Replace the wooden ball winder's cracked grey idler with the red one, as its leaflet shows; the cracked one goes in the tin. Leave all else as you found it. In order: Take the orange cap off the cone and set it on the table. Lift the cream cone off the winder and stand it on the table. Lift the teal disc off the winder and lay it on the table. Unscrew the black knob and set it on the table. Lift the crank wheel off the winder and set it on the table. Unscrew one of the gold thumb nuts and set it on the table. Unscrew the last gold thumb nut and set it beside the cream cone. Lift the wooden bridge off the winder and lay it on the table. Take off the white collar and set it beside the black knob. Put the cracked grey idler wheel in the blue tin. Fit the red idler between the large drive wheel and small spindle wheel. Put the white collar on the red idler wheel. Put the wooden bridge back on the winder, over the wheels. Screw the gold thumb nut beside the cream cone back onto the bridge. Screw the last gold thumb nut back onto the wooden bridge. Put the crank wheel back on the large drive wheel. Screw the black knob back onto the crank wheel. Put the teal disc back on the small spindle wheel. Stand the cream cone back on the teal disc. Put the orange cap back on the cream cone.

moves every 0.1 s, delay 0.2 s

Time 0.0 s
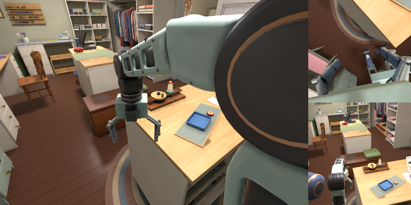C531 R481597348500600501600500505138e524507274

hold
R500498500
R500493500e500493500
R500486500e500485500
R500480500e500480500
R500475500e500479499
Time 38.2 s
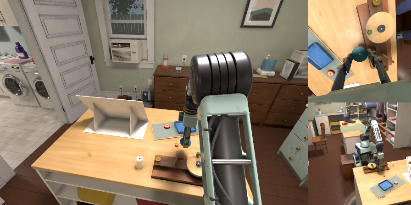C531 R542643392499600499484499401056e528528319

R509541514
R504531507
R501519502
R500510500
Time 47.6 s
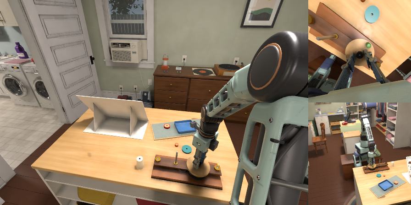C531 R552646362500600501582500558034e546516299

R501500500499556499500e492499501
R500500500500556499500
R500500500500556500500
R500500500500556500500
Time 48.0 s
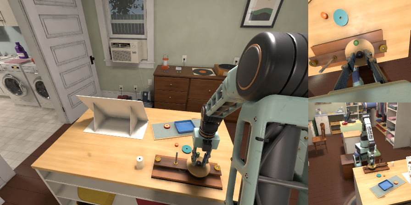C531 R552646362500600500597500476034e542516300

R500500500499557500500
R500500500499556500500
R500500500500555499500
R500500500500556499500
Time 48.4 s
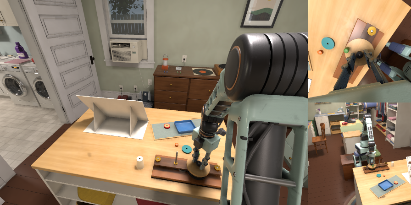C531 R552646362499600500536500407034e536516301

R500500500500557500500
R501500500500556500500
R501500499500556500500
R500500500500556499500
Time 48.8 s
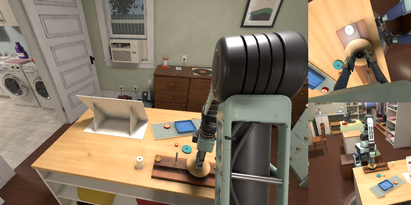C531 R552646362499600500462500407034e532516302

R500500500499554499500
R500500500500540500500
R500500500500525500478
R500500500500511500500
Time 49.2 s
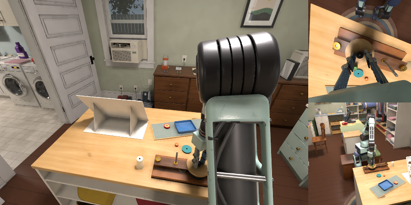C531 R552646362500600500405500468034e525517303

hold
hold
hold
hold
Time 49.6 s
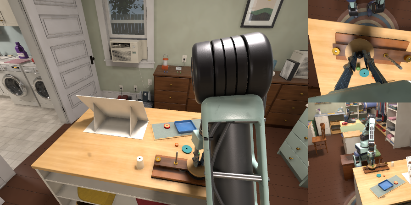C531 R552646362500600500402500478023e525517303

hold
hold
R501500500500488500500
R501500500500475500500
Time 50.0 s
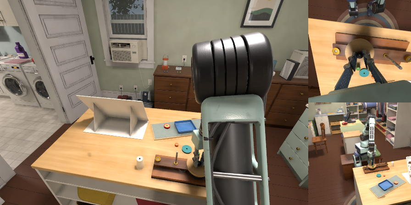C531 R552646362500600500403500478023e525517303

R501500500500461500500
R500500500500450500500
R500500500500444500500
R500500500500443501500
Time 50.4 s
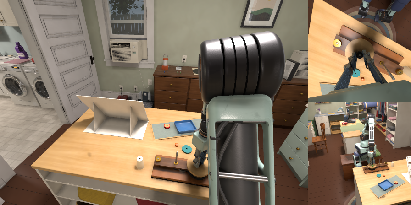C531 R552646362500600500422500437023e527517303

R500500500500444501500
R500500500500444500500
R500500500500443500500
R500500500500444501500
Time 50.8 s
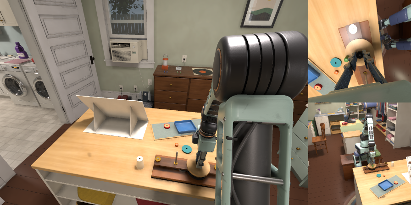C531 R552646362500600500497500400023e532516302

R500500499500444501500
R499500499500443500500
R499500499500444500500
R499500499500445501500
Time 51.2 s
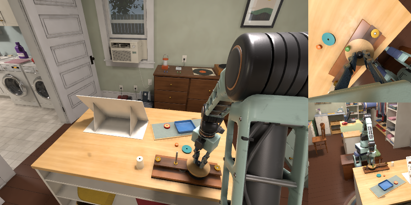C531 R552646362500600500574500433023e537515300

R499500499500444501500
R499500499500443501500
R499500499500443501500
R499500499500444501500e515501497
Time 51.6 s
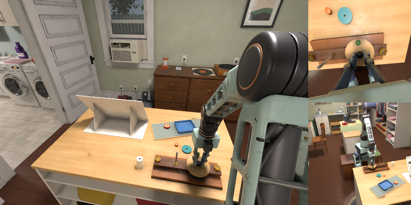C531 R552646362500600501599500512023e542515299

R499500499500445501500
R499500499500444501500
R499500499500443501500
R499500499500444501500
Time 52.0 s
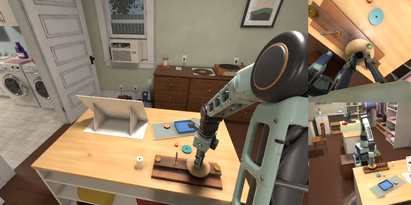C531 R552646362500600500556500583023e547516298

R499500499500443501500
R499500500500444501500
R499500500501444501500
R499500500501447501500
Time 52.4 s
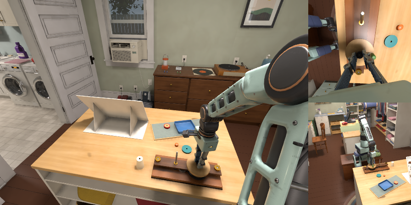C531 R552646362500600500474500597023e553517297

R499500500500459501500
R499500500500475501511
R499500500500489501500
hold
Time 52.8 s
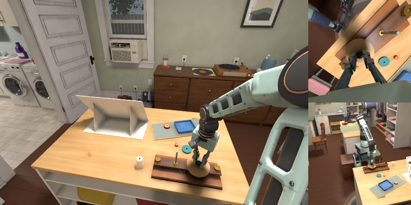C531 R552646362501600500417501556023e559518297

R500500500500500501500
R500500500500502501500
R500500500500512500500
R500500500500524500500
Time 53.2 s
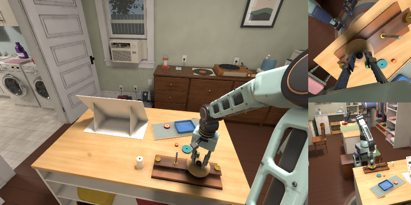C531 R552646362500600500415500553034e560518296

R500500500500539500500
R501500500500551499500
R500500500499555499500
R500500500499555500500
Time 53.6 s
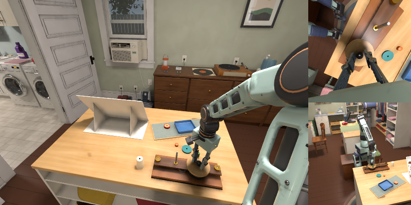C531 R552646362500600500448499586034e557517297

R501500500500555500500
R500500500500556500500
R500500500499556500500
R500500500499556500500
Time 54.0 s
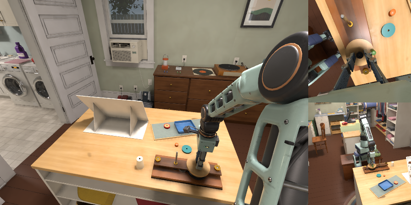C531 R552646362500600501530500595034e550516298

R500500500499556499500
R500500500499556499500
R500500500500555500500
R501500500500556500500
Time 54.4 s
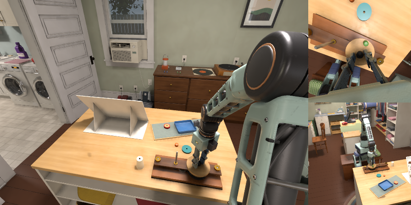C531 R552646362500600500592500540034e545516299

R501500500500556499500e492500502
R500500500499556499500
R500500500500555500500
R500500500500556500500
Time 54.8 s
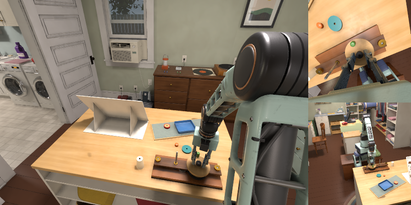C531 R552646362500600500590500456034e540515300

R500500500500556500500
R500500500500556500500
R500500500500556500500
R500500500499556500500
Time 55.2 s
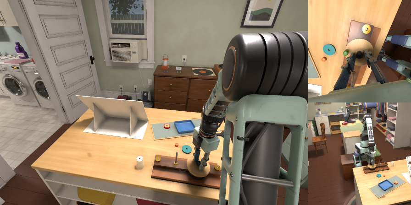C531 R552646362500600501515501401034e535516301

R500500500499556500500
R500500500500556499500
R500500500500557499500
R500500500500552500500
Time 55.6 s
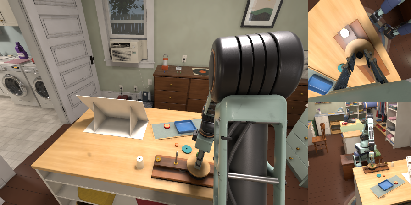C531 R552646362500600500435500424034e529516302

R501500500500539500500
R501500500500524500478
R500500500500511500500
hold
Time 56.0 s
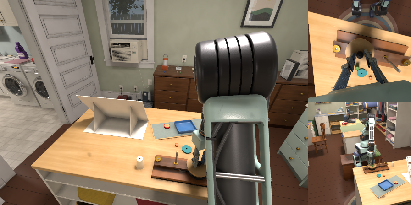C531 R552646362499600501403500475034e525517303

hold
hold
hold
hold
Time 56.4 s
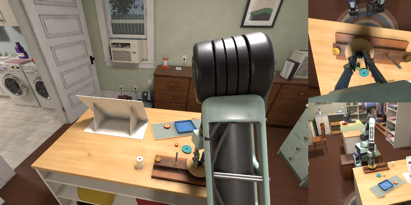C531 R552646362499600501403499478023e525517303

hold
R501500500500489500500
R501500500500475500500
R501500500500461500500
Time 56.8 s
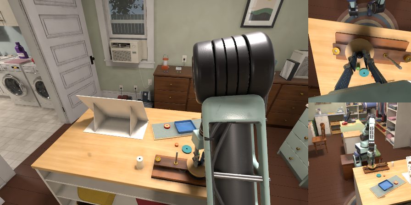C531 R552646362499600501403500475023e525517303

R500500500500449500500
R500500500500444500500
R500500500500443500500
R500500500500444500500
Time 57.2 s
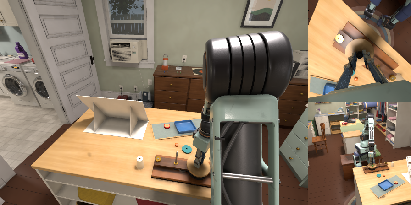C531 R552646362500600500438500422023e528516302

R500500500500444500500
R500500500500444501500
R500500500500444501500
R500500499500444500500
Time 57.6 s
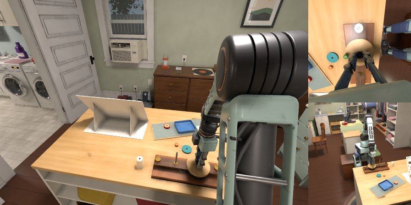C531 R552646362500600500518500402023e533516301

R500500499500443500500
R500500499500443501500
R499500499500444501500
R499500499500444501500
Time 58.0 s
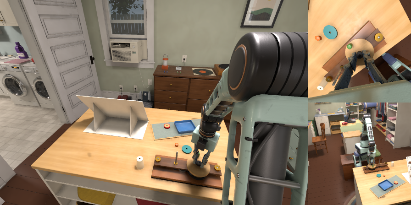C531 R552646362500600500586500450023e538515300

R499500499500444501500
R499500499500444501500
R499500499500444501500e516501497
R499500499500443501500
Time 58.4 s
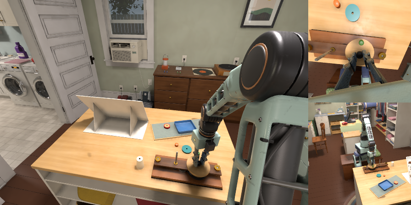C531 R552646362500600500595500531023e543515299

R499500499500444501500
R499500499500443501500
R499500499500443501500
R499500499500444501500
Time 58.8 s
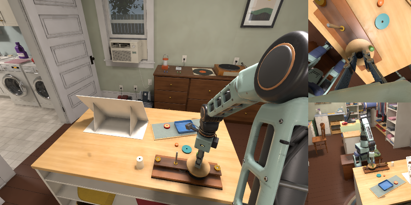C531 R552646362500600500527500596023e550516298

R499500500501444501500
R499500500501445501500
R499500500500446501500
R499500500500459501500
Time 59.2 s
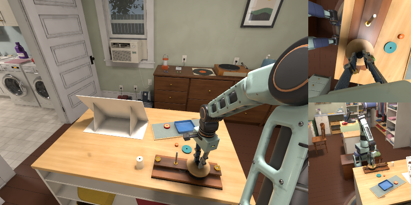C531 R552646362501600500455500589023e554517297

R499500500500475502511
R499500500500488502500
hold
hold
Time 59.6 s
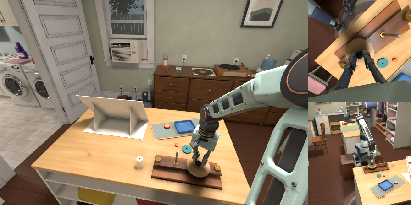C531 R552646362500600500415500553031e560518296

R500500500500503500500
R500500500500512500500
R500500500500524500500
R500500500500537500500
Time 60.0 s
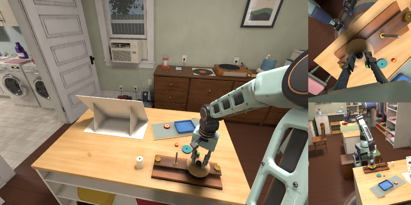C531 R552646362500600500417500556034e560518296

R500500500499547499500
R500500500499551499500
R500500500500552500500
R501500500500551500500
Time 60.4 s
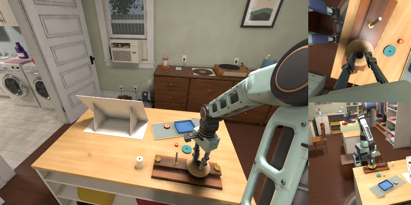C531 R552646362500600500464500593034e555517297

R501500500499551500500
R500500500499552500500
R500500500499552499500
R500500500499552499500
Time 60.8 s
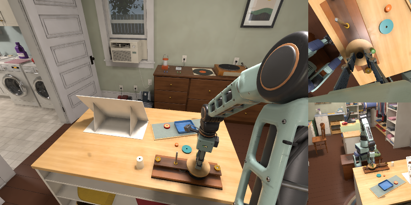C531 R552646362499600500541500591034e550516298

R500500500500552500500
R501500500500552500500
R501500500500552499500
R500500500499552499500
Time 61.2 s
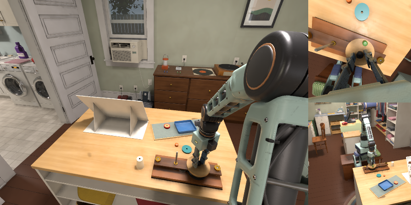C531 R552646362499600500594500534034e545516299

R500499500500552500500
R500500500500552500500
R500500500500552500500
R500500500499552500500
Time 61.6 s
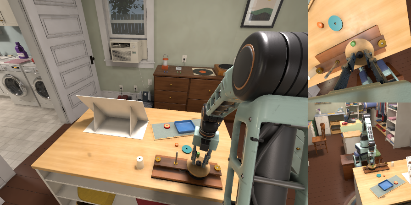C531 R552646362500600501590500457034e540515300

R500500500499549500500e494500502
R500500500500537499500
R501500500500524499478
R500500500500511500500
